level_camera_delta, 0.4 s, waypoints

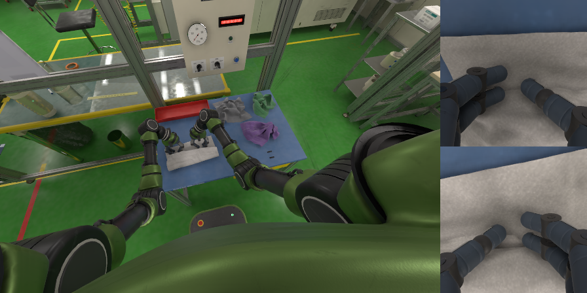R -118 813 434, 3 99 -14, 97 1 23, 14, tips 0 -16 146, 12 15 147, -12 15 147. L -262 812 395, 3 99 -14, 97 0 23, 14, tips 0 16 145, 12 -15 147, -12 -15 146. Base. Camera 1634, 0 88 47, 100 0 0

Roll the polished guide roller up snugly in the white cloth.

R502501493500500500500t500500500i500500500m500500500 L502500490500500500501t500500500i500500500m500499500 B500500500
